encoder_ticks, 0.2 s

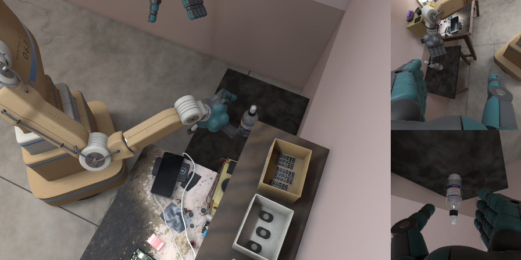R joints 31 35 80 -144 66 88, 734 -409 48, 67 6 -74, -10 100 0, 105, tips 0 -67 180, 43 63 183, 14 63 183, -14 63 183, -43 63 183. L joints 71 8 63 62 -109 -2, 635 -56 278, -10 -67 -73, -74 54 -40, 156, tips 0 97 180, 43 -93 183, 14 -93 183, -14 -93 183, -43 -93 183. Torso joints 425. Camera 394 -917 1188, 15 40 -90, 94 -34 1
2396,2445,2963,407,2799,3047,105,0,-67,180,43,63,183,14,63,183,-14,63,183,-43,63,183,2852,2143,2762,2756,804,2023,156,0,97,180,43,-93,183,14,-93,183,-14,-93,183,-43,-93,183,425

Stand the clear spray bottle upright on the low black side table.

2375,2474,3023,429,2830,3074,105,0,-67,180,43,64,183,14,64,183,-14,64,183,-43,64,183,2851,2143,2762,2755,804,2023,156,0,97,180,43,-93,183,14,-93,183,-14,-93,183,-43,-93,183,425
